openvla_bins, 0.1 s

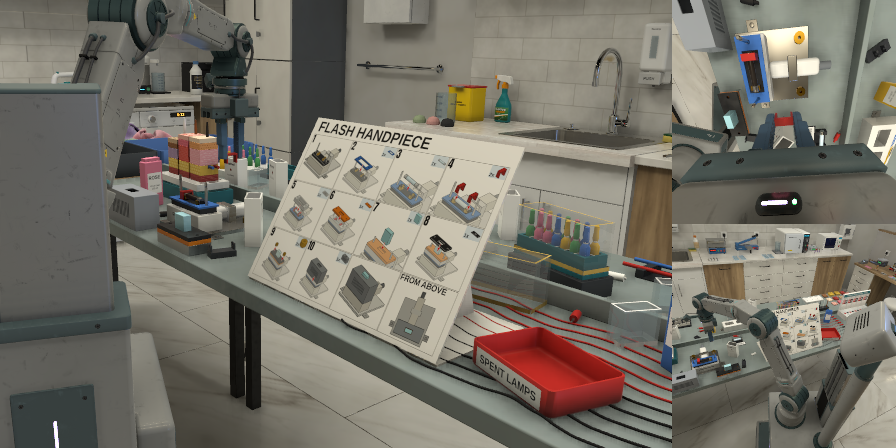R -219 -148 1402, -3 97 24, 76 -14 64, 25. Base. Camera 384, 2 -97 -25

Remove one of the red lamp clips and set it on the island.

148 129 133 128 128 128 30 128 128 128
